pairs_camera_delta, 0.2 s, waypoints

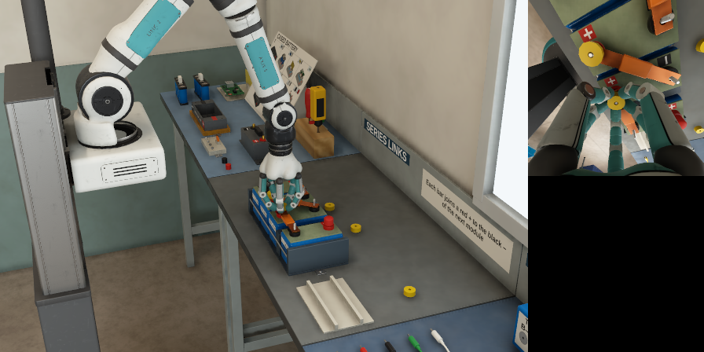R 45 73 1858, 3 90 44, 51 36 -78, 21, tips 0 -18 146, 18 -5 146, 11 16 146, -11 14 146, -18 -6 147. Base. Camera 1858, -3 -90 -44

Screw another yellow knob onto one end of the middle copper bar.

position x=+1 y=-1 z=+0 rotation rx=+0.9 ry=+24.0 rz=+11.3 grip=-15 thumb thumb_x=+0 thumb_y=+11 thumb_z=-6 index index_x=-17 index_y=+3 index_z=-9 middle middle_x=-12 middle_y=-15 middle_z=-10 ring ring_x=+11 ring_y=-14 ring_z=-10 little little_x=+19 little_y=+7 little_z=-12
